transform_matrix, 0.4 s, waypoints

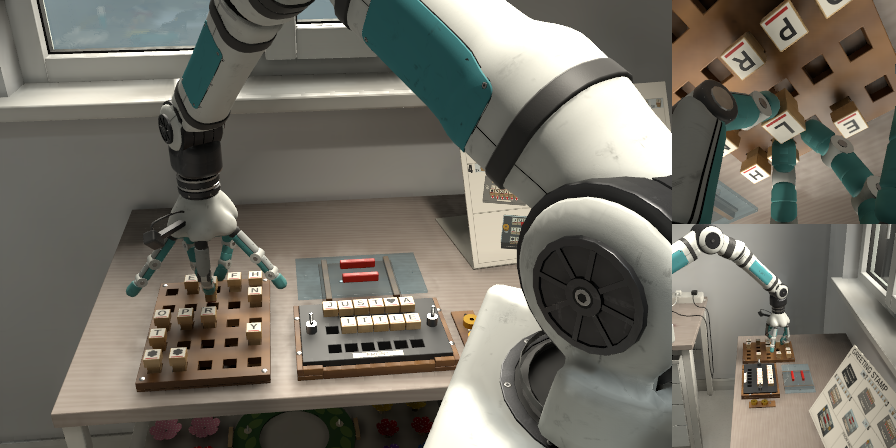R 612 -312 801, 0 0 -100, 48 -87 0, 24, tips 0 -19 147, 109 -35 133, 12 16 147, -12 16 147, -108 -35 134. Base. Camera 99 367 1350, 35 -80 -48, -92 -40 -1
matrix: 0.875 0.484 0.002 0.612 0.484 -0.875 0.002 -0.312 0.002 -0.001 -1.000 0.801; gripper: 0.024; thumb: 0.000 -0.019 0.147; index: 0.109 -0.035 0.133; middle: 0.012 0.016 0.147; ring: -0.012 0.016 0.147; little: -0.108 -0.035 0.134
base: 0.000 0.000 0.000

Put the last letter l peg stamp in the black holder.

matrix: 0.875 0.484 0.002 0.549 0.484 -0.875 0.003 -0.315 0.003 -0.002 -1.000 0.844; gripper: 0.019; thumb: 0.000 -0.016 0.146; index: 0.109 -0.035 0.132; middle: 0.011 0.015 0.147; ring: -0.011 0.015 0.147; little: -0.106 -0.035 0.135
